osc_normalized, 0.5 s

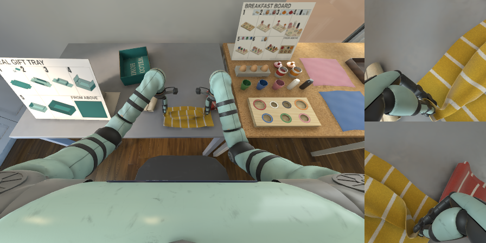R 414 -129 841, -60 14 -78, 76 -19 -62, 0, tips 10 40 103, 18 37 104, 3 43 107. L 423 91 842, -61 -5 -79, -78 -6 62, 0, tips 12 -39 105, 19 -44 106, 4 -40 105. Base. Head 0 60. Camera 96 0 1403, 43 0 -90, 0 -100 0

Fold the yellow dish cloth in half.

[0.037, -0.003, -0.030, 0.016, 0.045, -0.010, 1.00, 0.000, 0.000, 0.000, 0.000, 0.000, 0.000, 0.000, 0.000, 0.000, 0.036, -0.002, -0.034, -0.009, 0.044, -0.002, 1.00, 0.000, 0.000, 0.000, 0.000, 0.000, 0.000, 0.000, 0.000, 0.000, 0.000, 0.000, 0.000, 0.000, 0.000]
